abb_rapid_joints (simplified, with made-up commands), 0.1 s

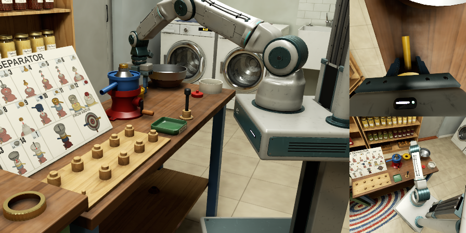R joints 37 65 -19 62 19 58 61, 506 -478 21, -1 0 -100, -89 46 1, 44. Torso joints 437. Base. Camera 452 1053 451, -7 -94 -34, -100 6 3
MoveAbsJ [36.7,64.8,-19.1,61.6,19.3,57.6,61.2], v10, fine, tool0;
g_MoveTo 44.1;
Set_torso [436.9];
Set_base [0.0,0.0,0.0];

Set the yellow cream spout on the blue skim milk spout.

MoveAbsJ [36.6,65.0,-19.0,61.5,19.3,57.4,61.3], v30, fine, tool0;
